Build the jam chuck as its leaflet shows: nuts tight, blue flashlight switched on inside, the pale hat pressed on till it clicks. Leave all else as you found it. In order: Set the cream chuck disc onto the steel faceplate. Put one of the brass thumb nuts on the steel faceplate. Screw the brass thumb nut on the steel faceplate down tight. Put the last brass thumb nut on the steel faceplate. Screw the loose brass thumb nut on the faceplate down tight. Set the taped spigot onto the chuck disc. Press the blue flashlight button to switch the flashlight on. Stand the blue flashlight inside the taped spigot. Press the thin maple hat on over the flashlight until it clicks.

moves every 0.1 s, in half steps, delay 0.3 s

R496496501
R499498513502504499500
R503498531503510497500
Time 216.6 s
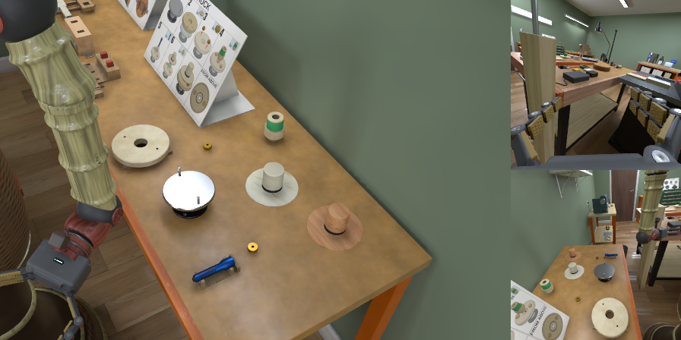C546 R410691335464512407408476532132e421579403

R510500558506520493500
R515502587512532491460
R518502607515542488460
R519502615516548485460
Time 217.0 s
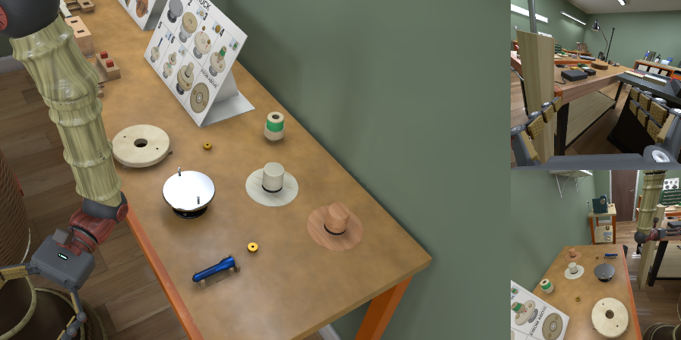C546 R411691344456516412411477540131e422578408

R519502613516552481460
R518502607517554476463
R514500596517554472500
R511500584519552467500
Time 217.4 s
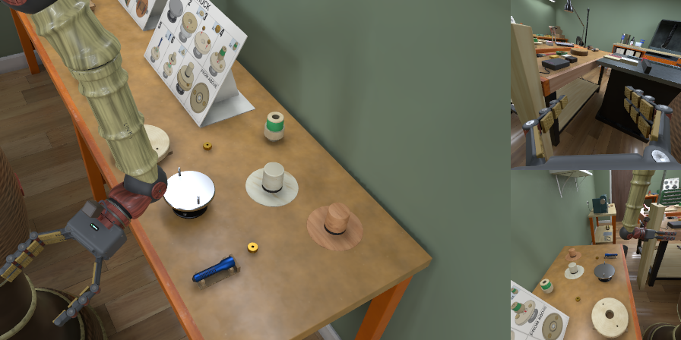C546 R415692364435528429424480562106e423574418

R508500565521546462500
R508500548521538455500
R506500538522534453500
R506500536523532450500
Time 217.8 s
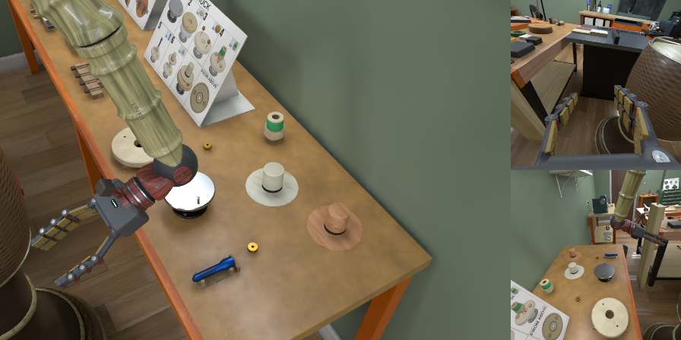C546 R418693381424551459446486583078e419566417

R508498536521530449500
R508498536518530448500
R508498536516532447500
R508498536513532445500
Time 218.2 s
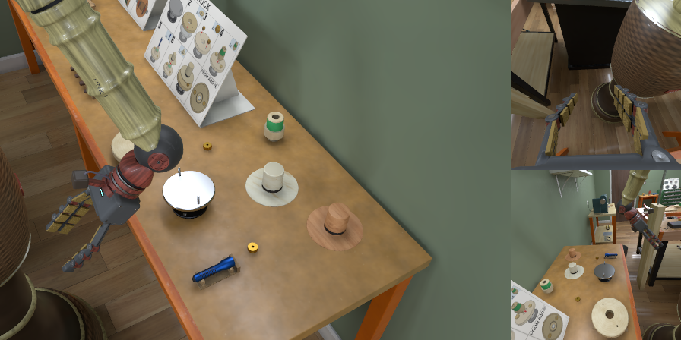C546 R420694389440578483460489591078e405552413

R509498539507536448500
R511500549503542454500
R516500569498560467500
R519502593491580482500
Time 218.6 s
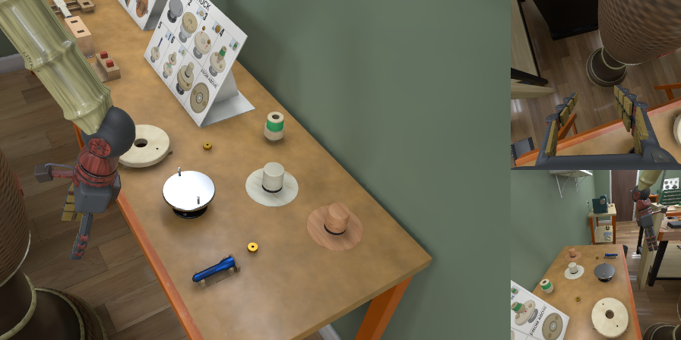C546 R422694397471596501479493597078e388539412

R523504607492590501500
R521506608498590516500
R519508604500590517500
R519510604495592504500
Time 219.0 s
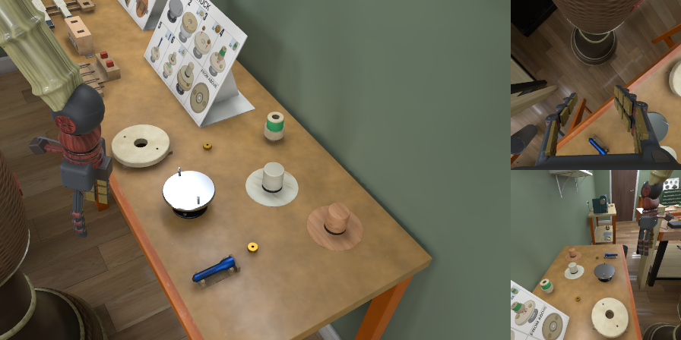C546 R426695414487599505528499596078e383536420

R515510599489586494500
R512510590482574488500
R513512583480566488500
R517518592486568491500
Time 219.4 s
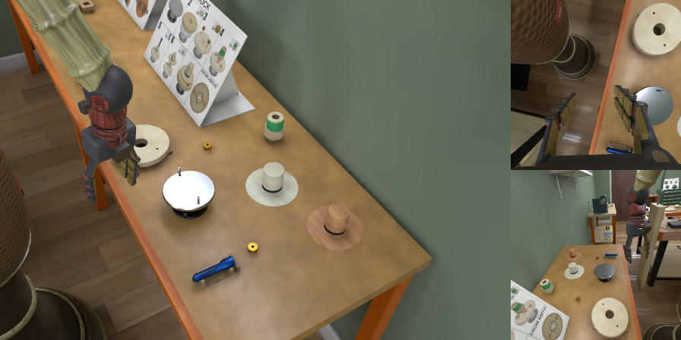C546 R431698435486599509579505561078e388538429

R521522603493572492500
R524528611498572494500
R522532612499566496500
R519538609499558496500
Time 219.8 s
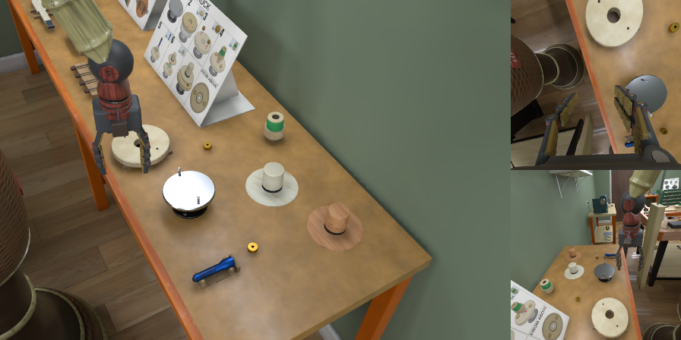C546 R435702453495600501599505516078e389540442

R520540606500552496500
R518542600500546496500
R517540592501540497500
R513530572501530497500
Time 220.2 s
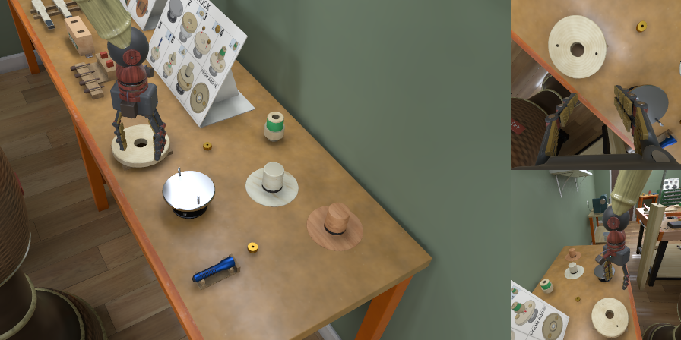C546 R440710476498600499597502474078e395548457

R510516548503520497500
R504504522504510499500
hold
hold
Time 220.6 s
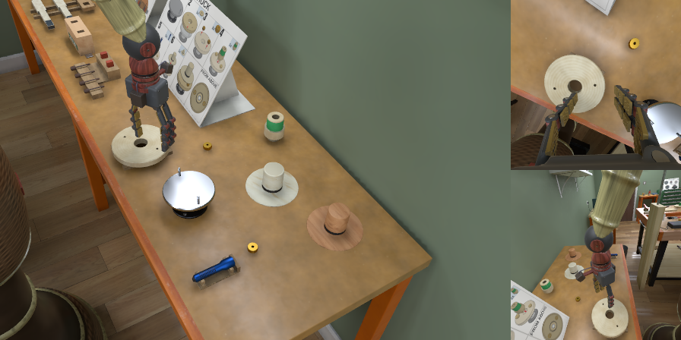C546 R443717492500600499588500453078e398555467

R501498497
R499500498
R497510497
R494522496500500500496
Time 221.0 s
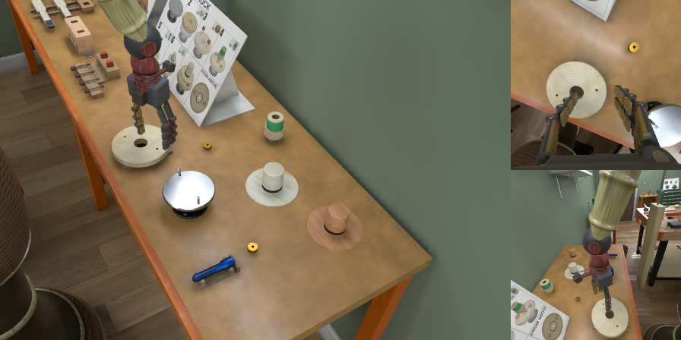C546 R443717493500600500587500452078e399555467

R493536494
R496542495
R496540495
R499528498500500500476
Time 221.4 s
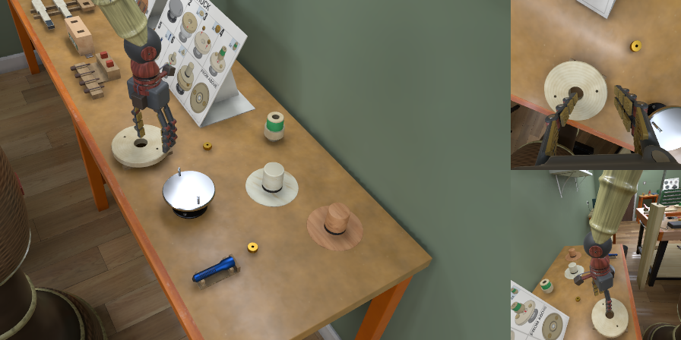C546 R443722492500600500587500452078e401558469

R497516497
R499504498
hold
R499498498
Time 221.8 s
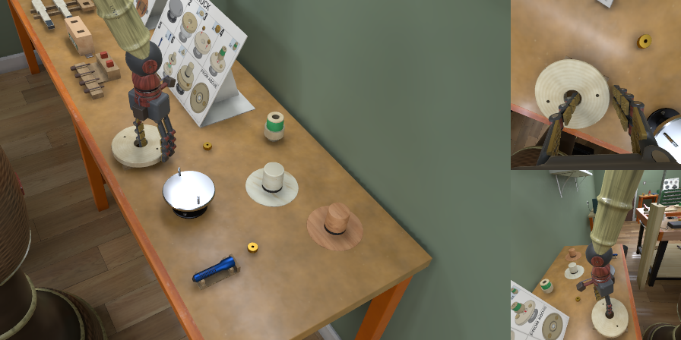C546 R442729492499600500588501452061e404563471

hold
hold
R499482496
R502464493500502500500
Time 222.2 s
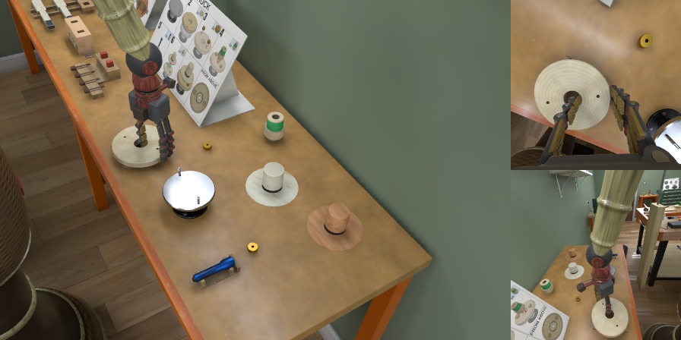C546 R442729492499600500587501452060e404563471

R509442475500508500500
R517428455500516500500
R524424435500522500500
R530428424500524500500
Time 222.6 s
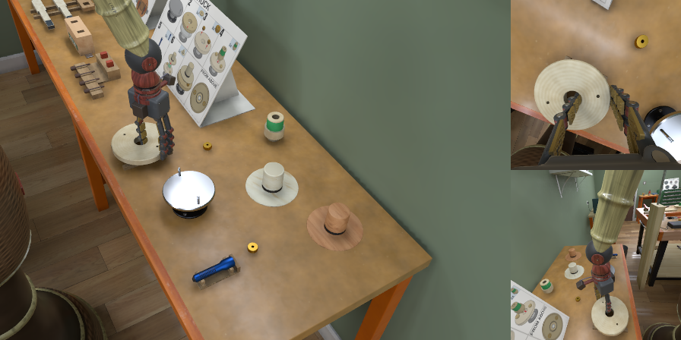C546 R443723490500600499586500450060e402559468

R534434418501526502500
R536440415501530502500
R536450411498532501500
R537458408498532501500
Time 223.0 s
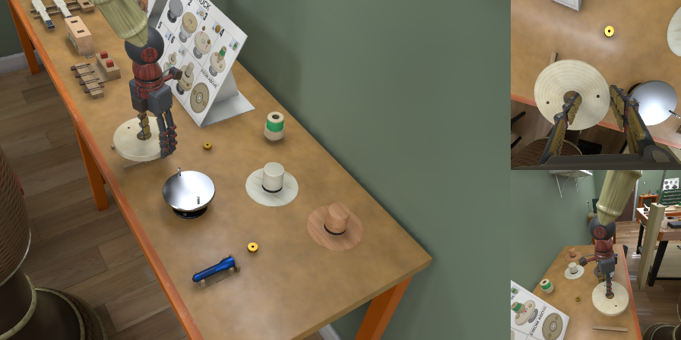C546 R449709476500600500577500436060e398550456

R537474404498532501500
R539492403500530500500
R536516411500526500500
R531530426499522498500
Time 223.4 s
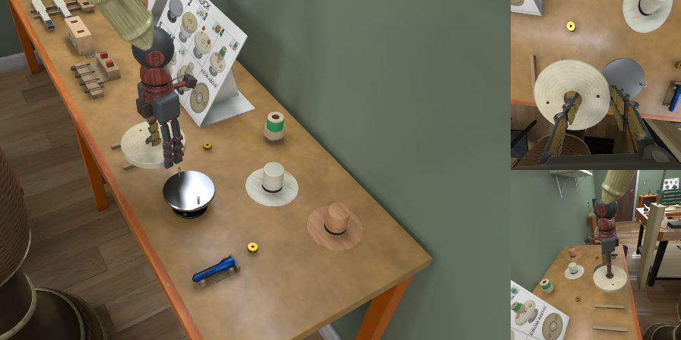C546 R457701458499600500561501420060e397546444

R520532447497516499500
R511522468497510499500
R503508486
hold
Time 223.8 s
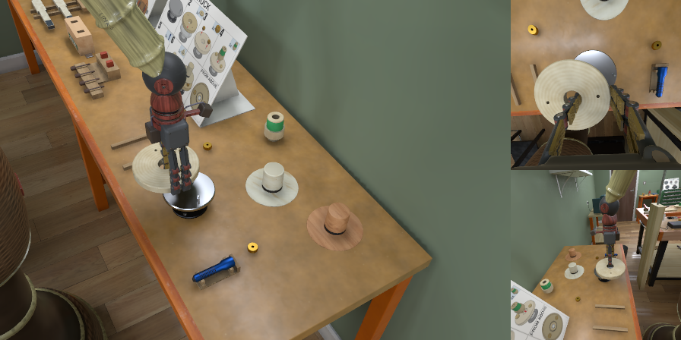C546 R463706442499600500547501412060e404550436

hold
hold
hold
hold
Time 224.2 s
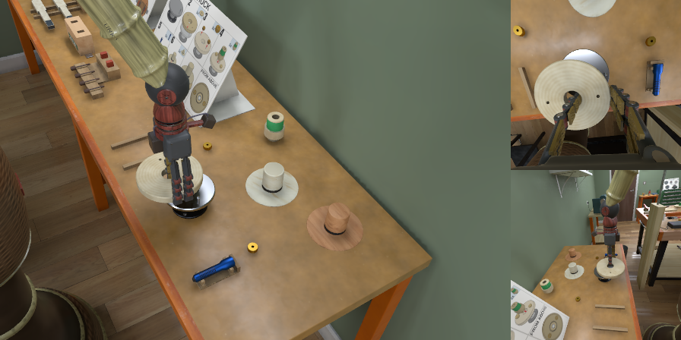C546 R464708440500600499546500411060e405551435

R496494501
R496492501
hold
R496494501503500501500
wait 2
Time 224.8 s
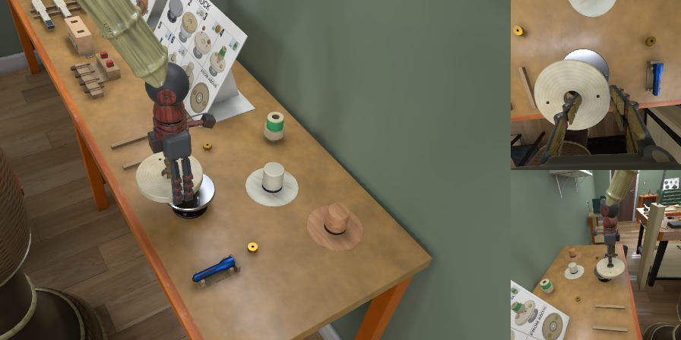C546 R464708440500600499546500411060e405551435

R508496499
R523496499500502500500
R540496499
R547496499500502500500
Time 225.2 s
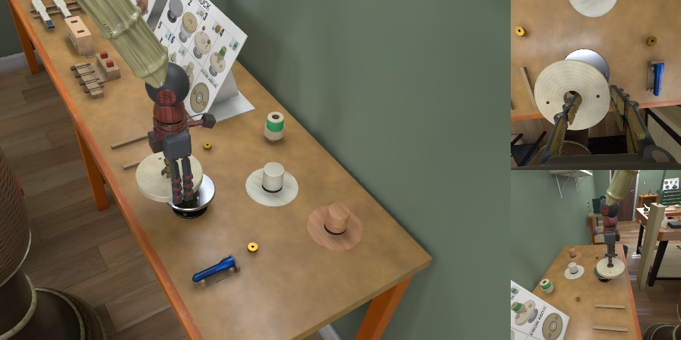C546 R464708440499600500545501411060e405551435

R538500498502502499500
R523502499
R506500500
R501494502499500498500
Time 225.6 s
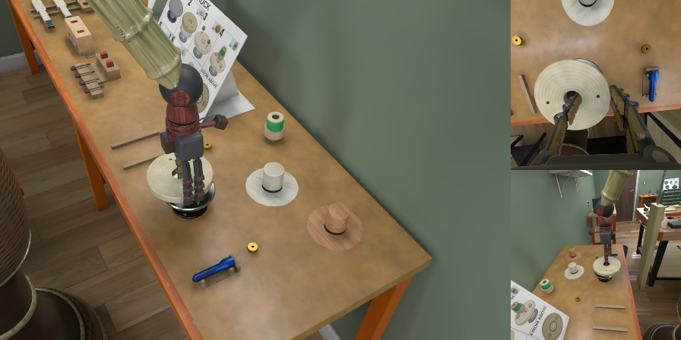C546 R473708440499600500544501410060e409555435

hold
hold
hold
R497500499
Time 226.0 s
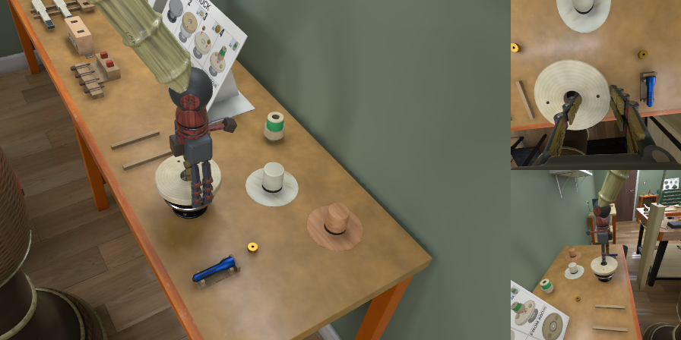C546 R475709440500600500544500410060e410556435

R496504500
R496506501
R496506501
R498506501
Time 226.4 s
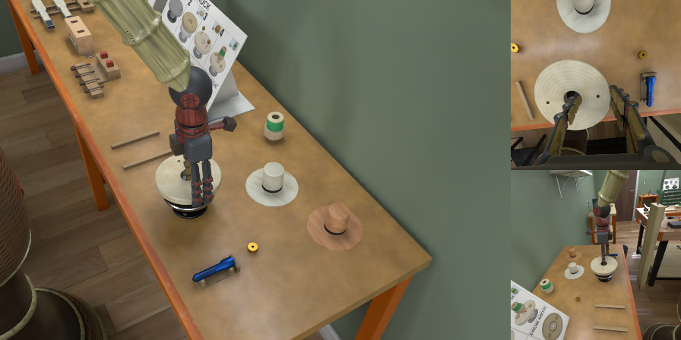C546 R475709440500600500544500410060e410556435

R496506501
R498506501
R496506500
R496506500
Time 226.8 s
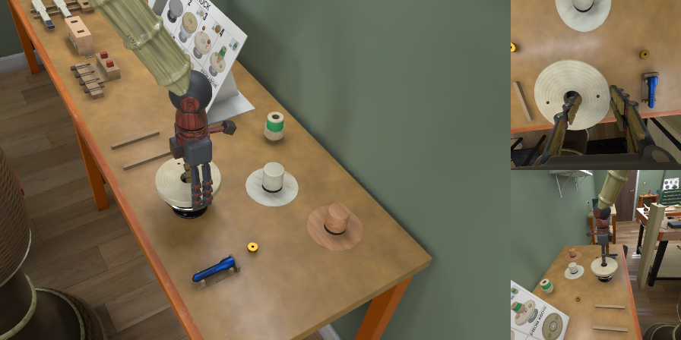C546 R475712440500600500544500410060e412558435

R496506501
R498506501
R498506501
R498504501
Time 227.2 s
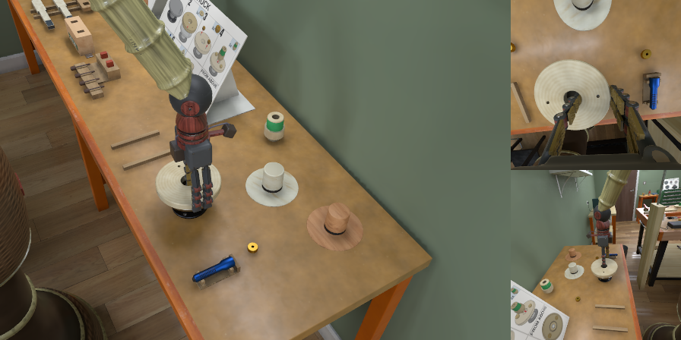C546 R475714440500600500544500410060e413559435

R496504501
R498504501
R497506499
R497502499
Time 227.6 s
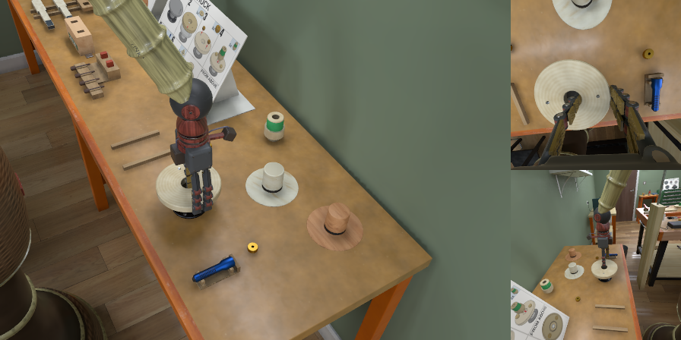C546 R475716440500600500544500410060e414560435

hold
hold
R496500500500500500518
R496496500
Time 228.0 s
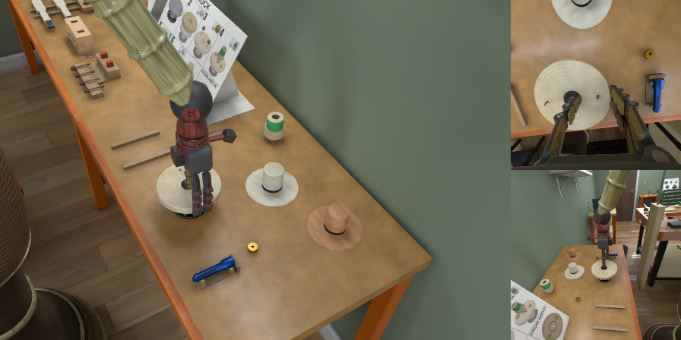C546 R475717440500600500544500410060e414561435

Re515502505
hold
hold
hold
hold
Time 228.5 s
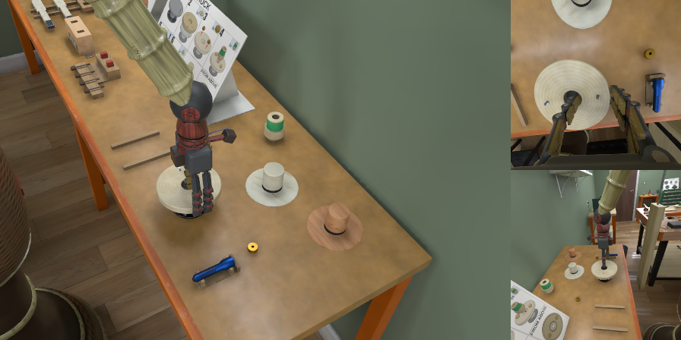C546 R475717440500600500544501410070e415561435

hold
R498478501
R500458500500494500467
R515440490500462500500
R528440478500426500500
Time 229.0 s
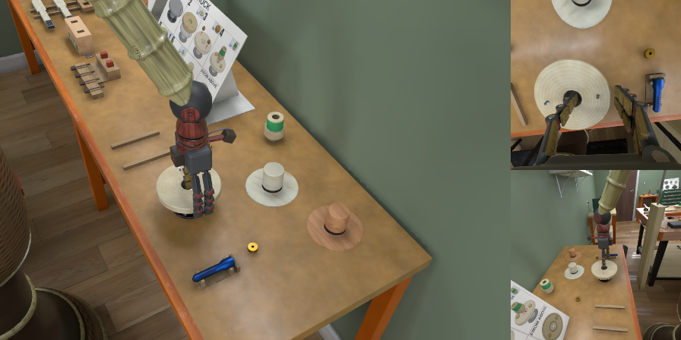C546 R475716440499600500544501410078e414560435

R544454470500402500500
R551472465498394501500
R550486468497390499500
R545492472499388498500
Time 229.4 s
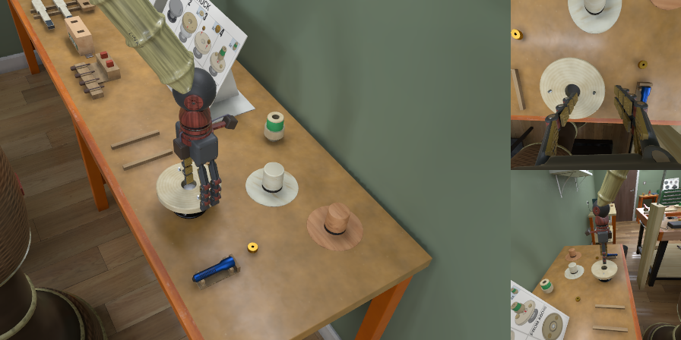C546 R479706437500600500572501430078e411556433

R537496475499388498500
R535502474499390498500
R534508476497390499500
R532514477497388499500
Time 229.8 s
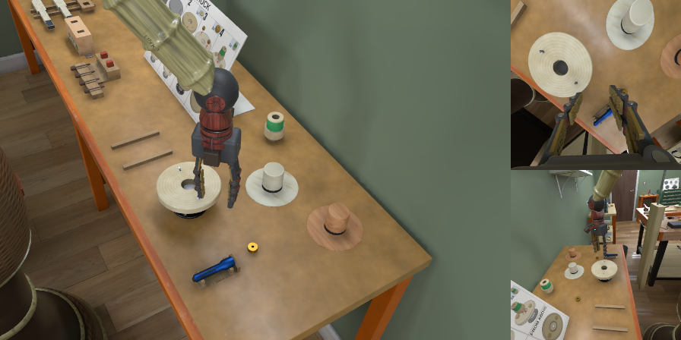C546 R489704431499600500600501501048e415560430

R532518479499388498500
R530522478499388498500
R531530479499388498500
R531538479497390499500
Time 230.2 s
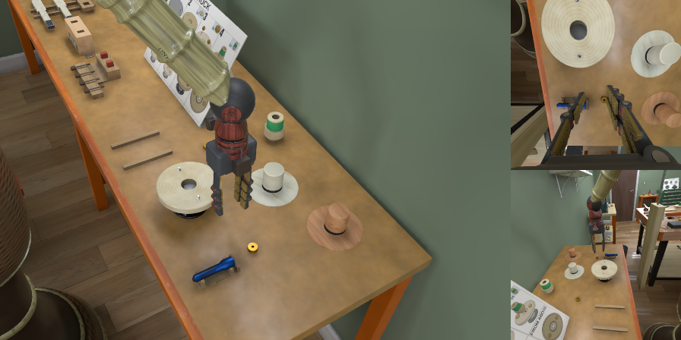C546 R497707426500600499570501571045e420566427

R531548479497394499500
R531550479499404498500
R523544482500426500500
R516528487499450498500
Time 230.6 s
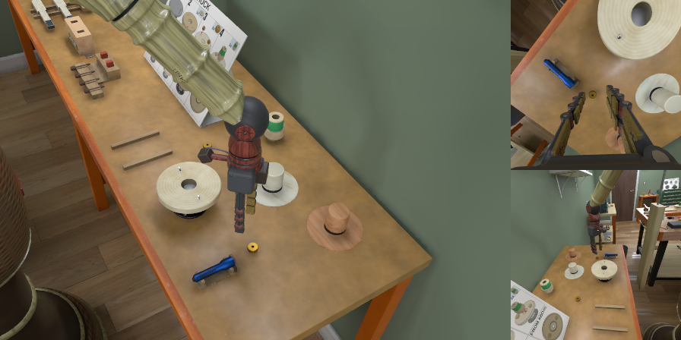C546 R505716421500600500490500600045e426575425

R506512493499474498500
R499500498
hold
hold
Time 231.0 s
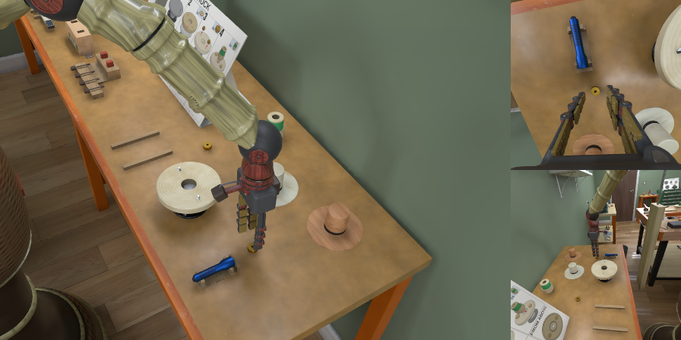C546 R509723418500600500454500589045e430582423

R499516503500500500492
R500534504
R497542503
R498534501
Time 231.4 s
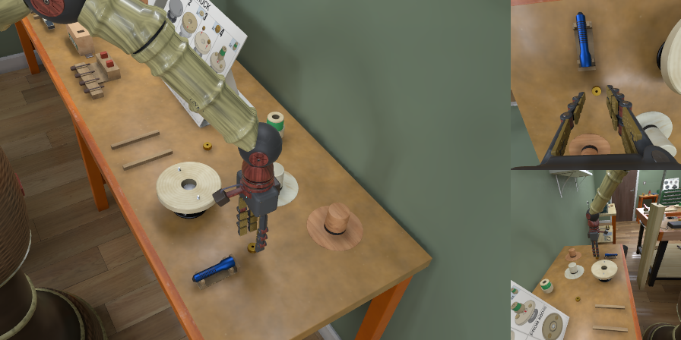C546 R509723418500600500452500588045e430583423

R496520501
R496506501500500500470
hold
hold
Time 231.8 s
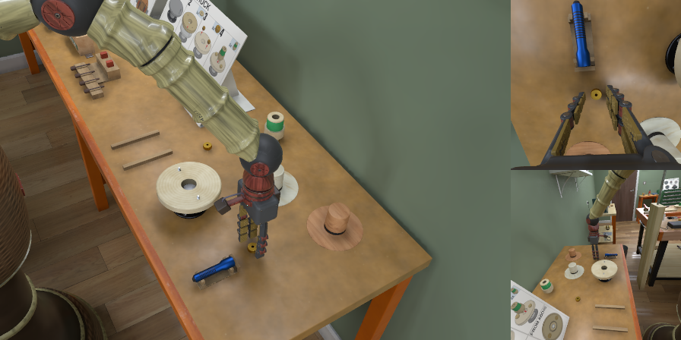C546 R509732418500600500452500588039e433589423

hold
hold
R498480501499498498500
R494460502499490498500
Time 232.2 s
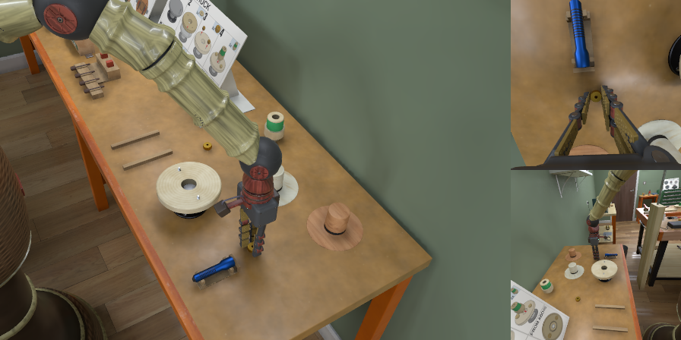C546 R509732418499600500452500588023e433589423

R486432508500464500500
R472418515501438502500
R463416521500416500500
R455426526498402501500
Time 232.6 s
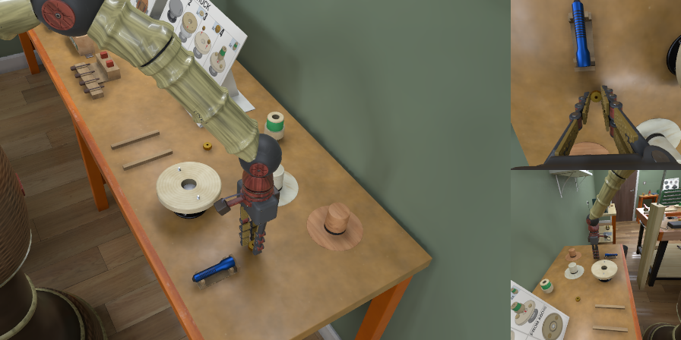C546 R509727418500600500448500585022e430583423

R451440528498398501500
R453450527499398503500
R455460526501398502500
R455464528501396502500
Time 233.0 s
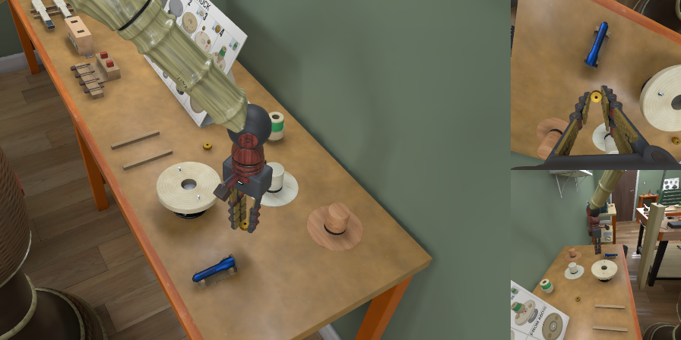C546 R500711424501600500405501531022e422569426

R450466530500396500500
R444468533498396501500
R437474536498396501500
R434482539500398500500
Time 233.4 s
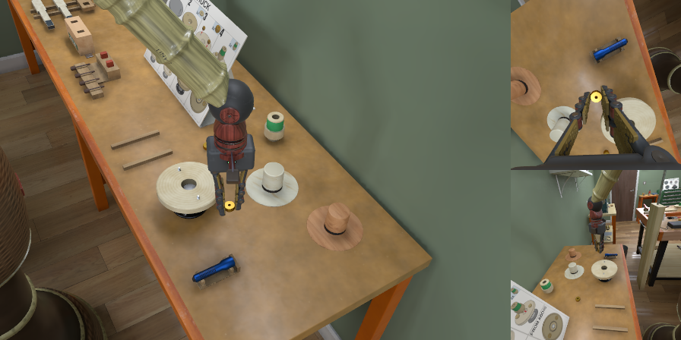C546 R491704429500600500408500460022e415560429

R432502540501408502500
R439520537501420502500
R460532524501446502500
R483530511500470500500
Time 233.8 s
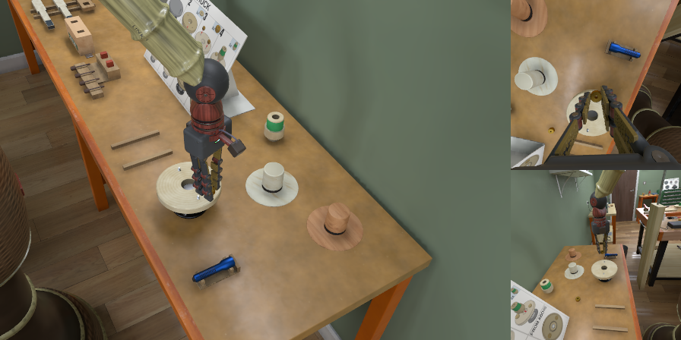C546 R480700436501600500450500414022e407553433

R494516502
hold
R496496500
hold
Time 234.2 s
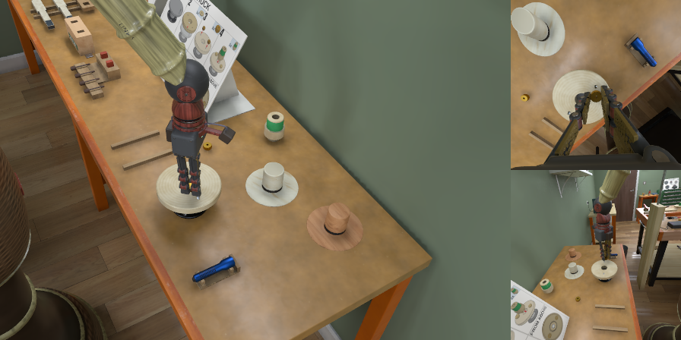C546 R473707440500600500481500402022e408555435

hold
hold
R500498500
R502500499
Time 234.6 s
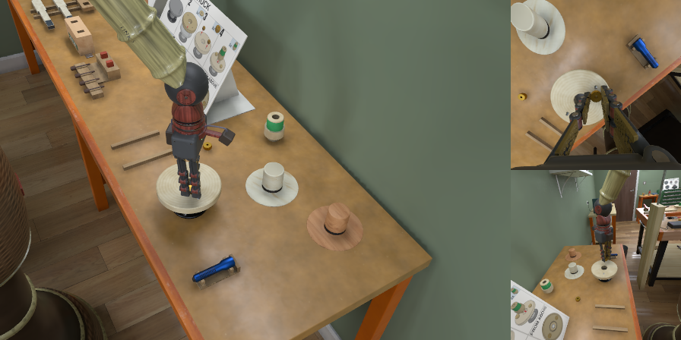C546 R473707440500600500481500402022e408555435

R504502499
R506502500
R508500499
R506500500
